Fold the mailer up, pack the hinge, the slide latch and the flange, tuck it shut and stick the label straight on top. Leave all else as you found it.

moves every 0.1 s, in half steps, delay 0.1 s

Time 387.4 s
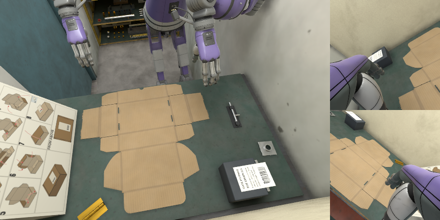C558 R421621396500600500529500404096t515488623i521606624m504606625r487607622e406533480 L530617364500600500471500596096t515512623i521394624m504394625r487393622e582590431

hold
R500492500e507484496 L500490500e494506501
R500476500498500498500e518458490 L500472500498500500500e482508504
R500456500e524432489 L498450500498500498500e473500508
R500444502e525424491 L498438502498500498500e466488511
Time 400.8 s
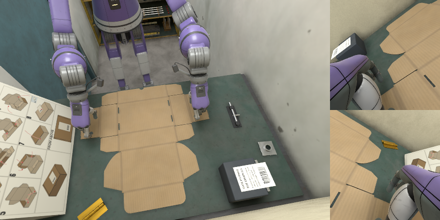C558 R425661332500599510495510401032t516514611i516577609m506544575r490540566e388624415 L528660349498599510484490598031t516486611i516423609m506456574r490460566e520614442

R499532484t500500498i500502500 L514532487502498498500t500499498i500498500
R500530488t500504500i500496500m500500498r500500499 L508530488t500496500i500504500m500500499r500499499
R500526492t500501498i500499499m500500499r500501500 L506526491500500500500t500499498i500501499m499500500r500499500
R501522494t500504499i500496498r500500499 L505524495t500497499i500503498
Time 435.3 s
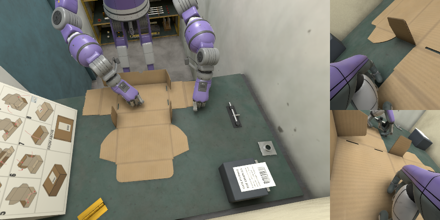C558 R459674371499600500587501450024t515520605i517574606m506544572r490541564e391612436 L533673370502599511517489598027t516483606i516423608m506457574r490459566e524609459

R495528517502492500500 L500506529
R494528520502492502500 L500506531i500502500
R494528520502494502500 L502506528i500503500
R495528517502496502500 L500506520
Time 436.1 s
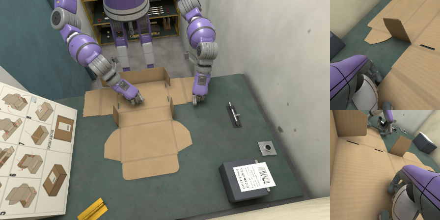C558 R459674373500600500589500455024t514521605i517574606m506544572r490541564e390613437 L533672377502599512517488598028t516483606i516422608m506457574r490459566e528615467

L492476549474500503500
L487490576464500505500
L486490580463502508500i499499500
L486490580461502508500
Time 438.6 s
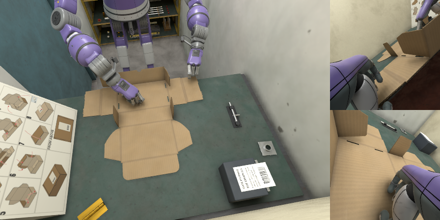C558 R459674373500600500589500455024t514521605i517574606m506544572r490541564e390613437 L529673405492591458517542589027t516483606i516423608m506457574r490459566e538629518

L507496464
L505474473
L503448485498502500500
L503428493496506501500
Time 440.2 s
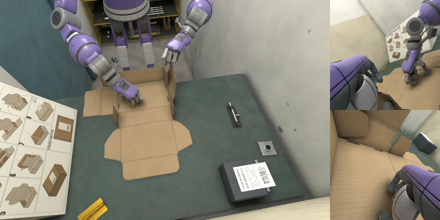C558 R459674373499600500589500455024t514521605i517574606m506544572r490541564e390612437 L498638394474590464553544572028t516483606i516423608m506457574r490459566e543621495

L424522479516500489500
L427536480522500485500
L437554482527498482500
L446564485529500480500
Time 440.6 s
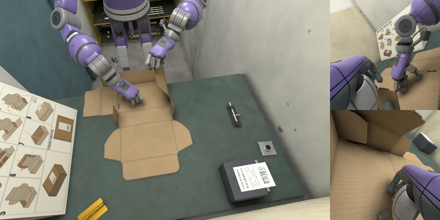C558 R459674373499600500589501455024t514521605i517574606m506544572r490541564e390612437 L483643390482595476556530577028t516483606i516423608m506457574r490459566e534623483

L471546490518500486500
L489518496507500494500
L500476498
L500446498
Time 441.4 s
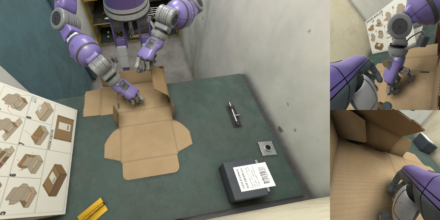C558 R459674373500600500589500455024t514521605i517574606m506544572r490541564e390612437 L478636389490598486558518580027t516483606i516423608m506457574r490459566e532619474

hold
hold
hold
hold
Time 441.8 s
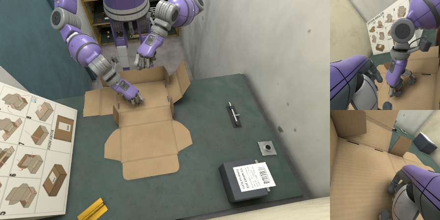C558 R459674373500600500589500455024t514521605i517574606m506544572r490541564e390612437 L478635390490598486558517580027t516483606i516423608m506457574r490459566e532619474

hold
hold
Re505520513
Re511530522
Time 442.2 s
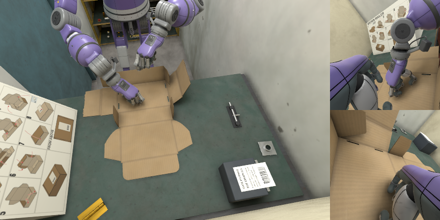C558 R459674373500600500589500455024t514521605i517574606m506544572r490541564e390613437 L478636389490598486558517580027t516483606i516423608m506457574r490459566e532619474

Re515534525
Re520534527 L500500498
Re522532526
hold
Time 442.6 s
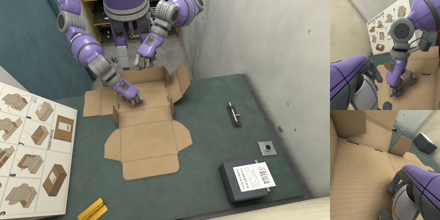C558 R459674373500600500590500455024t514521605i517574606m506544572r490541564e394618441 L478636389490598486558517580027t516483606i516423608m506457574r490459566e532619474

hold
hold
R494484509 L516530476
R492440512 L528560456502502500500
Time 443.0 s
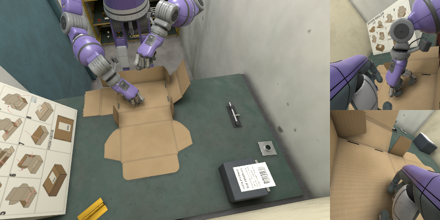C558 R459673374499600501590502456025t515520606i516575606m506544572r490541564e394619441 L479637388490598486558517580027t516483606i516423608m506457574r490459566e532619474

R483406518t501498501i500501501m500500502r500500502 L527578454505508495500
R468406531 L514576469508516490500
R447424550498504500500 L503578483512522487500
R436442558492508500500 L494572493514524487500
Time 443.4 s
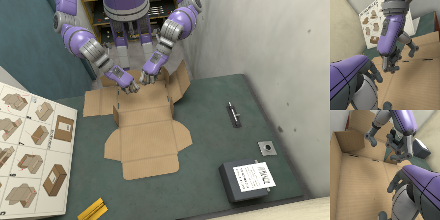C558 R453655380499600500589501455027t516518607i516576607m506544574r490541566e382619442 L482653381494600493566510574027t516483606i516423608m506457574r490459566e528618469

R424476569484516499500e407534566 L491578498514524487500
R420506576478524500500 L492582500512524487500
R418526578473528499500 L494576501509516492500
R418526576471530500500 L498564500
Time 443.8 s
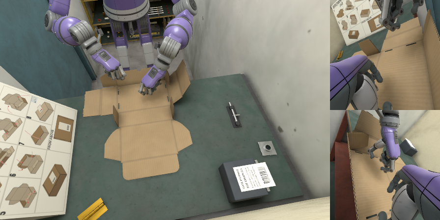C558 R437653394498599484581493442027t516518607i516576607m506544574r490541566e363626460 L481668381502600501578498563027t516483606i516423608m506457574r490459566e521618464

R420528576471528500500 L498552500
R420528578469528500500 L498540502
R420530578469530500500 L500526502
R425528571471528500500
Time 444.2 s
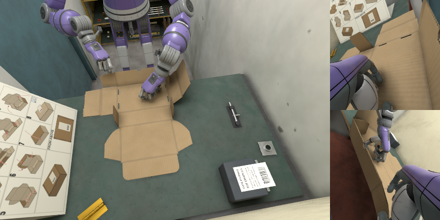C558 R421658409493593465568478430027t516518607i516576607m506544574r490541566e349628487 L481673380501600501578499563026t516482606i516425606m506457574r490459566e519618464

R452518543482518500500
Li499498502
R497502496
Li499498503
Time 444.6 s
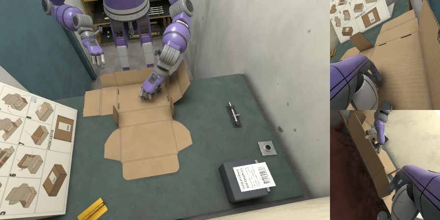C558 R415660414491590458563472427027t516518607i516576607m506544574r490541566e346628499 L481673380502600501578498563026t516482606i516425606m506457574r490459566e519618463

R499506496 L503524504i499497503
R499522486492508500500 Lt500501501
R499544476486514501500 Li499497504
R503558473 Li499496504
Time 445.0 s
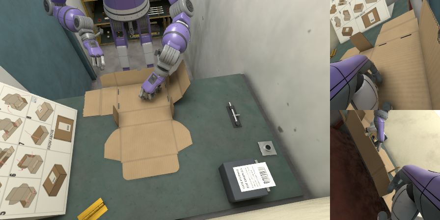C558 R414664412488588454559469426027t516518607i516576607m506544574r490541566e350631503 L481673380502600501578498563027t516482606i516425606m506457574r490459566e519618463

R506558468496504501500
R509536455498502498500
R513514444500504498500 Li499495504
R518490439502506498500
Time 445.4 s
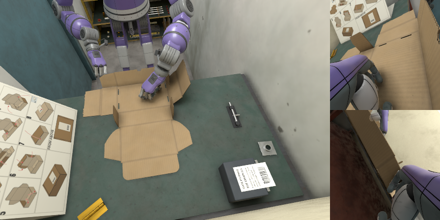C558 R416672404487587452557467425027t516518607i516576607m506544574r490541566e357635500 L481673380501600500578499563027t516483607i516425607m506457574r490459566e519619464

R523476440504506497500
R535468450507506496500 Li498494504
R545466458509508496500 Lt499501500
R556468474509510494500i499502500 Li498493504
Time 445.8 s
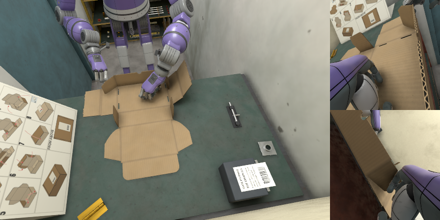C558 R422666394487589457552469421027t516518607i516575607m506544574r490541566e364638488 L481673380501600500578499563027t516483607i516425607m506457574r490459566e519619464

R560472492507512494500
R562476512507514493500 L503526504504500497500
R559478521508514490500t500503500i500498500 Li498492504
R545488521508512490500t500505500i500495500
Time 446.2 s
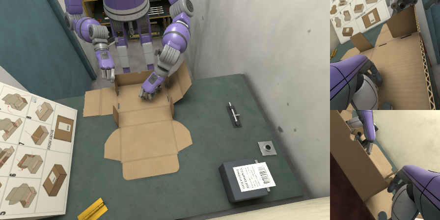C558 R434661396488592462543470415027t516518607i516576607m506544574r490541566e378642486 L481673380501600500578499563027t516483606i516425607m506457574r490459566e519618463

R534494516507512493500i501495500 Li498491505
R529500514507510493500i501495500e524504499
R531500512507510493500i501495500e514500487
R531498510505512495500i500499500e512498479 Li498490505
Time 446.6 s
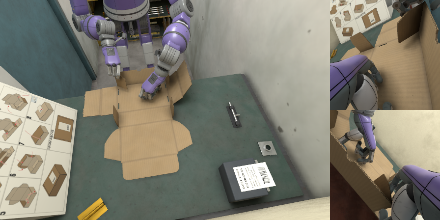C558 R441660400491594467534472410019t516523607i517570608m506544574r490541566e383643486 L481673380501600500578499563027t516483606i516425607m506457574r490459566e519619464

R532498508505512497500t500497500i500499500e516496476
R527498501510508500500t500500499i500498499m500500499r500500499e516494466 Li498489505
R516500491515502501500t500503499i501494498m500500497r500500497e512492459 Lt500501500
R507502486517500503500t500506498i501493497e508490458
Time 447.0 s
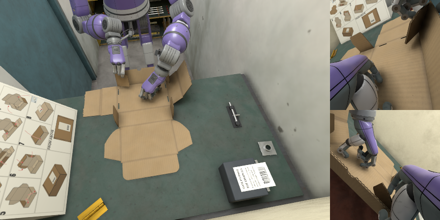C558 R446659401490596474528477407018t516523606i517568607m506544573r490541565e386642480 L481673380501600500578499563027t516483606i516425607m506457574r490459566e519619464

R503500483515500503500m500500497r500500497e502488461 Li498488505
R502500481513500503500t501505499i501496499m500500497r500500497e501486463
R503502483513500502500t501502500i500499501m500500497e501488465
R503504483513500502500i500499501m500500497r500500497e501488465 Li497487505
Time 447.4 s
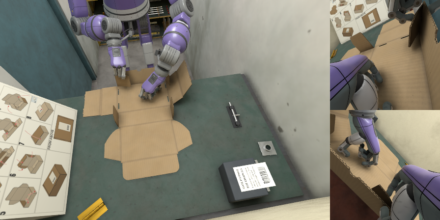C558 R446659398489598483529487405011t517527605i518563606m506544569r490541561e387639472 L481673380501600500578499563027t516483606i516425607m506457574r490459566e519618464

R503504483513500502500t501501500i500498501m500500497r500501497e501486465
R504502481513500502500t500502500i500497500m500500497
R503502483513500502500i500498500
R502498487t499500500i500500499m500500501r500499501
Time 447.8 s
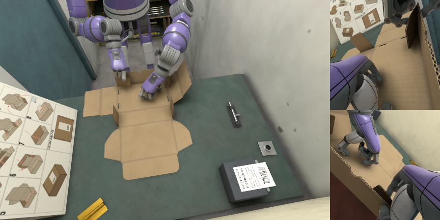C558 R446660396488599491529495404010t517528605i518562607m506544565r490542558e388637466 L481673380501600500578499563027t516482606i516425607m506457574r490459566e519618464

R501488496t500498500i500502500m500500502 Lt500501501i497486506
R499462506t500497501i500503500
R490440510t500497500i500503500 Li497486505
R455450499t500497501i500503500
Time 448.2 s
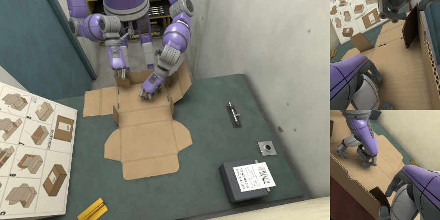C558 R446652397488599492529496404014t517525606i518565607m506544567r490540559e389636464 L481673380501600500578499563027t516482607i516424607m506457574r490459566e519618464

R415476485t499493500i499509500m500500503r500500503
R393502477502500502500t498493500i498510500m500500505r500500505
R391512475t499495500i498508501m500500505r500500505
R391520475500500500500m500500504 Lt499502500i497486505
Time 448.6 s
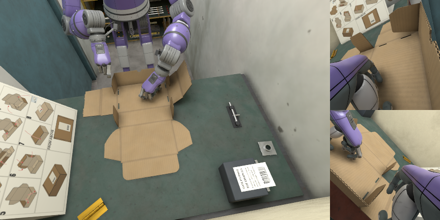C558 R426650394487599493529497404026t516518606i516575607m506544572r490540564e375634466 L481673381501600500578499563026t516482607i516424607m506457574r490459566e519618464

R399524476497498496500r500500502
R414534477488498490500t500499500i500501500 Lt500502500
R438536478476496482500m500500501 Lt500503500
R464538483471496477500
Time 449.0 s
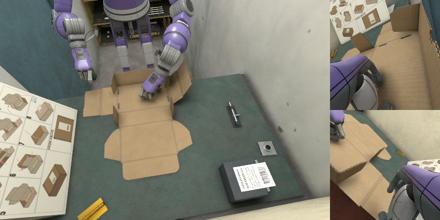C558 R409656390494599484530487406028t516517606i516576608m506544574r490540566e360633477 L481673380501600500578500563026t516482606i516424607m506457574r490459566e519618464

R480534484469496476500
R489536486469496476500 Li497485505
R489532488471496477500
R494522491481498486500
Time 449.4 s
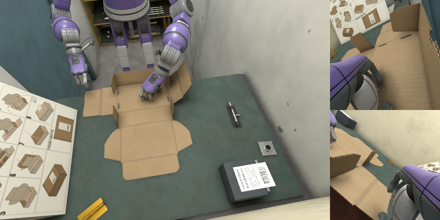C558 R406662387510593464529462412028t516517606i516577608m506544574r490540566e356634490 L481673380501600500578500563026t516482606i516424607m506457574r490459566e519618464

hold
R501502496498500498500
hold
hold
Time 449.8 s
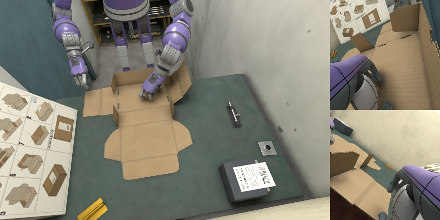C558 R406663387513591460528458414028t516517606i516577608m506544574r490540566e356634492 L481673380501600500578500563027t516482607i516424607m506457574r490459566e519618464

Lt500504501
hold
R501504496 Lt500504500
Li497485504
R501504496
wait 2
R501524494
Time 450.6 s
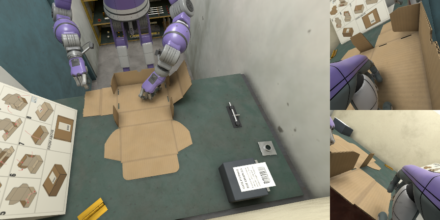C558 R406663387513591460528458414028t516517606i516577608m506544574r490540566e356634491 L481673380501600500578499563027t516483607i516423607m506457574r490459566e519618464

R502544491
R502556489
R502552487
R503540475
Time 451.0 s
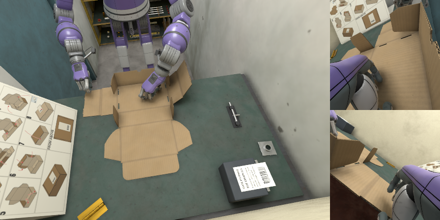C558 R407672385513591460528458414028t516517606i516577608m506544574r490540566e359636491 L481673380501600500578499563028t516483607i516423607m506457574r490459566e519618464

R505522462
R506496460
R506476470 Li497487505
R501450484498496498500
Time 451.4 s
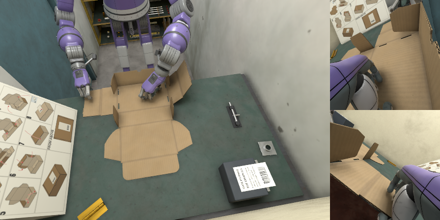C558 R408673379513591460528458414028t516517606i516577608m506544574r490540566e361635485 L481673380501600500578499563028t516483607i516423607m506457574r490459566e519618464

R501430494495490497500
R508420498493484497500
R523422501496480499500
R538426505498474498500
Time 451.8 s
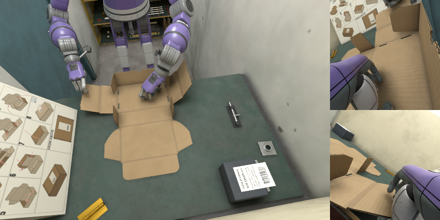C558 R410657378518589458535454419028t516517607i516577608m506544574r490540566e353630481 L481673380501600500578499563028t516483607i516423607m506457574r490459566e519618464

R551432508498468498500 Lt500503499
R561442508500464498500 Li497488505
R567450509502462500500
R571454510502460500500t501501500
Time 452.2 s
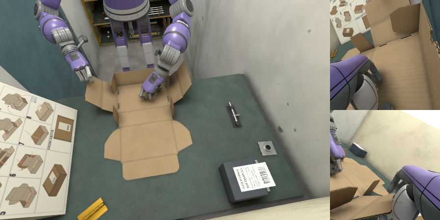C558 R422644381528588462554453430029t515517607i516577608m506544574r490540566e346621471 L481673380501600500578500563028t516483607i516423607m506457574r490459566e519618464

R573464510502462500500 Li498488505
R579474508502466502500
R585484507505472503500
R587496507507482507500t501501499
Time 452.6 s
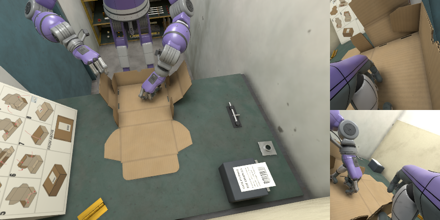C558 R438638383535589471570455444028t516517607i516577608m506544574r490540566e350616459 L481673380501600500578500563028t516483607i516423607m506457574r490459566e519618464

R587508507510488510500
R583522506513496516500
R578536504514498520500 Li498489505
R568556502517500525500 Lt501502499
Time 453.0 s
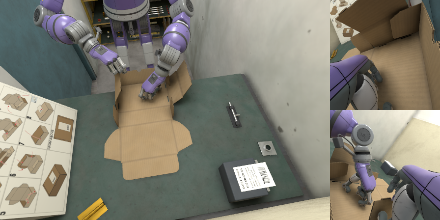C558 R454642385527594481577467445027t516518606i516577608m506544574r490540566e364619451 L481673380501600500578500563028t516483607i516423607m506457574r490459566e519618464

R553566501520500529500t501500500
R531548500514502520500t500499500
R512516498
R501478496 Lt500501499
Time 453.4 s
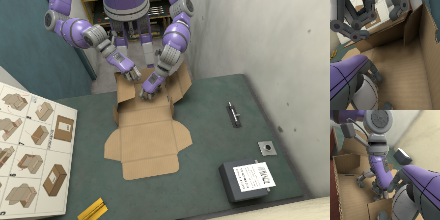C558 R461650386514598490580483442027t516518606i516577608m506544574r490540566e374620446 L481673380500600500578500563028t516483607i516423607m506457574r490459566e519618464

R499448496500500500500t500499500
R501432496
R501434496
R501456496 Li497490505
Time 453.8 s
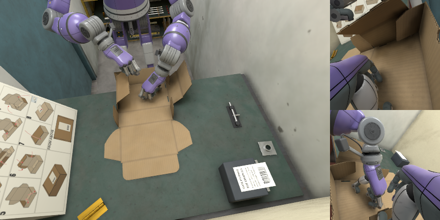C558 R461638386514598490580482442028t516517606i516577608m506544574r490540566e374616442 L481673380500600500578500563028t516483606i516423607m506457574r490459566e519618464

R499486496
hold
hold
Li498491506
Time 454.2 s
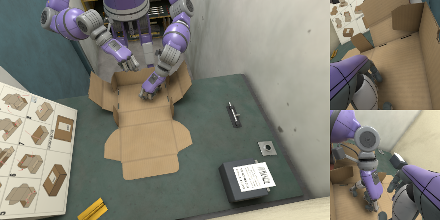C558 R461636386514598490580483442028t516517606i516577608m506544574r490540566e374615442 L481673380500600500578500563028t516483606i516423607m506457574r490459566e519618464

hold
hold
R497520513502516502500
R492536532503532504500
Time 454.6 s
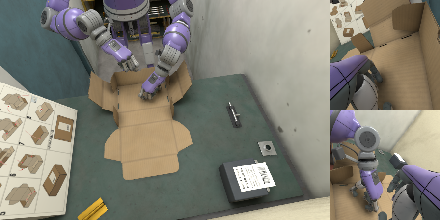C558 R461637387513599490577483439028t516517606i516577608m506544574r490540566e374616443 L480673380500600500578500563028t516483606i516424607m506457574r490459566e519618464

R490546543505540503500 Lt500501499
R490544541504542501500
R490546541505542503500e508540539
R490546541503542504500e512538538 Li498490505
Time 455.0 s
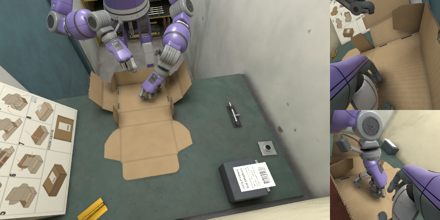C558 R458646396509599489557486419028t516517606i516577608m506544574r490540566e375624451 L480673380500600500578500563028t516483606i516424607m506457574r490459566e519619464

R488550541503542504500
R489554535503540504500
R498566509505530503500
R504574479503520504500
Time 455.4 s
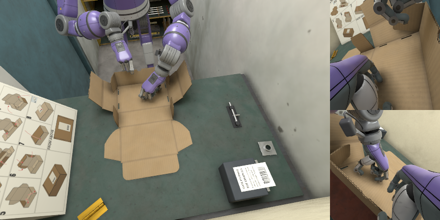C558 R456657403504599490533489406028t516517606i516577608m506544574r490540566e379632459 L481673380500600500578500563028t516483606i516423607m506457574r490459566e519619464

R506544460500510502500
R507508454
R506486452
R507488456
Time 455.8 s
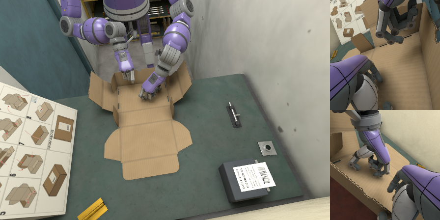C558 R457661395503599490529489405028t517517606i516577608m506544574r490540566e383631457 L481673380500600500578500563028t516483606i516423607m506457574r490459566e519619464

R506492470
R502494487
R498482509t499501500e491494496
R495464524
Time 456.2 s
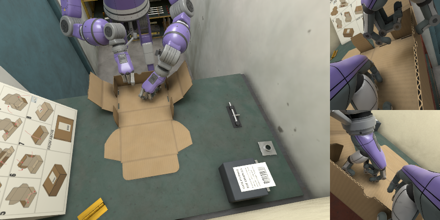C558 R458659393503599490529489405028t516517607i516577608m506544574r490540566e384630455 L481673380500600500578500563028t516483606i516423607m506457574r490459566e519619464

R496450521
R498448511
R500464500
hold
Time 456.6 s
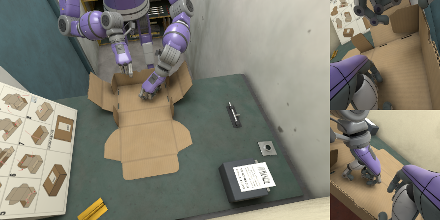C558 R457649396503599489529489405028t516518607i516577608m506544574r490540566e383628453 L481673380500600500578500563028t516483606i516423607m506457574r490459566e519619464

hold
hold
R502502498 L503526505
R500502502 L502526510 B502500499
R499502506 L503526514 B504501498
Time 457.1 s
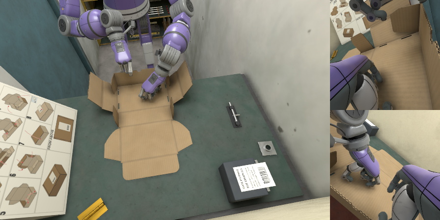C558 R457648396503599489529489405028t516518607i516577608m506544574r490540566e383628453 L481673380500600499578500563028t516483606i516423607m506457574r490459566e519619464

R498504511502498500500 L502526520505498495500 B507502497
R499502515 L501526524t500501500 B509503496
R500502518500498500500 L502526530505498497500 B511503495
R500504520500498500500 L501526533505498497500 B512504494
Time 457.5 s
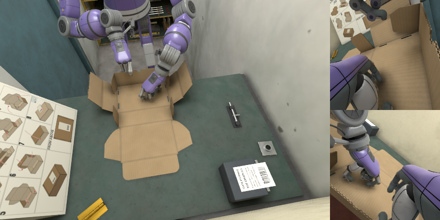C558 R457648396503599490529489405028t516518607i516577608m506544574r490540566e383629452 L481673380500600499578501563028t516483606i516423607m506457574r490459566e522621463

R499504523 L501526535505496495500 B514504493
R497502527502498502500 L502526538 B515504493
R497502527500496502500 L502526538505496497500i498491505 B516504492
R498502529500496500500 L500526539 B516505492
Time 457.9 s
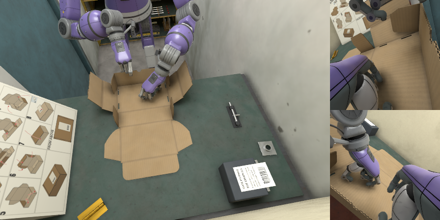C558 R457649396503599490529489405028t516518607i516577608m506544574r490540566e383631450 L481673380500600499578501563028t516483606i516423607m506457574r490459566e528623462

R498502531500496500500 L500526541505496495500t500500499 B516505492
R499502527 L500526539t500499500 B515505493
R497502525502498500500 L502526538 B515504493
R497502525502498500500e489502506 L501526536507498496500 B514504493
